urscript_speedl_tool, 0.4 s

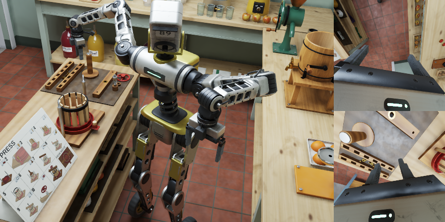R -452 1052 1910, 2 100 -3, 48 -4 -87, 50. L 167 846 922, 0 100 0, 79 0 -61, 110. Base. Camera 1273, 3 60 80, 100 -5 0

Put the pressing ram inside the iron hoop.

speedl(in_tool([0.145, -0.180, 0.028, 0.06, 0.00, 0.00]), a=5) # right
rq_move(139) # right
speedl(in_tool([0.000, 0.000, 0.000, 0.00, 0.00, 0.00]), a=5) # left
rq_move(0) # left
set_base([0.000, 0.000, 0.000])
